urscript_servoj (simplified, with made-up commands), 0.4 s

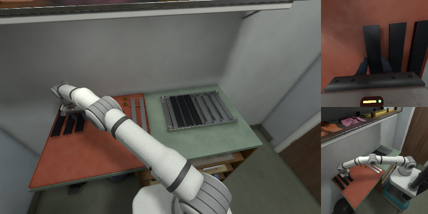R joints -42 72 37 0 72 42, 622 505 845, 0 0 -100, -1 100 0, 37. Torso joints 488. Base. Camera 3 136 1519, 67 -13 -73, -19 -98 0
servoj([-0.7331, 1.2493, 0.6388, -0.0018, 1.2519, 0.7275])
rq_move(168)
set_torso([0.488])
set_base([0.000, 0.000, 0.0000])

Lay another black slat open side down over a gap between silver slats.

servoj([-0.6809, 1.0102, 0.9683, -0.0018, 1.1616, 0.6756])
rq_move(191)
